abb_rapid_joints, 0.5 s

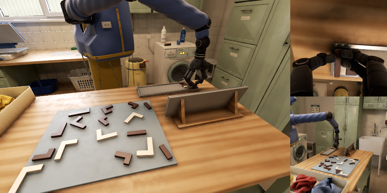R joints 101 -8 -115 77 -66 16 -69, 751 262 36, 0 0 -100, -41 -91 0, 12, tips 0 -18 159, 15 16 160, -15 16 160. Torso joints 677. Camera 1202 -486 430, -69 51 -52, 60 80 -1
MoveAbsJ [100.8,-8.2,-115.1,77.5,-65.9,16.0,-69.1], vmax, fine, tool0;
g_MoveTo 12.0;
Set_thumb [0.0,-18.3,158.8];
Set_index [15.2,16.2,160.3];
Set_middle [-15.2,16.1,160.4];
Set_torso [677.2];

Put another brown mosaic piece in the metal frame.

MoveAbsJ [100.2,-8.2,-115.4,77.2,-65.6,15.6,-69.2], vmax, fine, tool0;
g_MoveTo 0.0;
Set_thumb [0.0,-13.5,156.4];
Set_index [15.2,12.3,158.7];
Set_middle [-15.2,12.3,158.7];
